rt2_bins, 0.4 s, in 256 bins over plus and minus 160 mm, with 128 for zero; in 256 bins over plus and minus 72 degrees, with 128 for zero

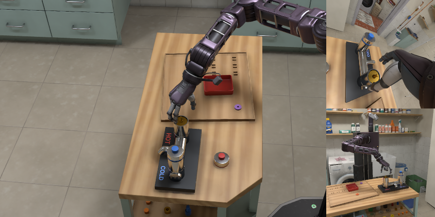R 494 -278 160, -1 0 -100, 94 33 -1, 70, tips 13 -2 105, 20 81 106, 5 80 105, -8 34 56, -18 33 50. Base. Camera 885 755 1319, -21 -67 -72, -93 35 -6

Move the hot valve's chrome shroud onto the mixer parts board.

0 132 122 128 128 128 126 33 128 128 128 128 128 128 128 128 128 128 128 128 128 128 128 128 128 128
